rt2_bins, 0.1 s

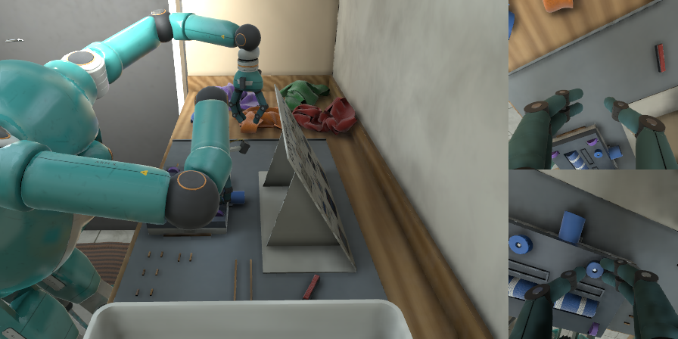R 418 36 65, 1 0 -100, 39 -92 0, 21, tips 0 -19 144, 12 18 146, -12 20 146. L 497 360 134, 0 -1 -100, 89 -45 1, 30, tips 0 24 145, 12 -23 146, -12 -22 146. Base. Camera 490 -807 606, 2 87 -49, 100 -2 0

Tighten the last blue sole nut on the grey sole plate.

0 128 128 128 127 129 172 201 128 128 128 128 129 128 128 128 128 128 128 128 128 128 128 195 128 128 128 128 128 128 128 128 128 128 128 128
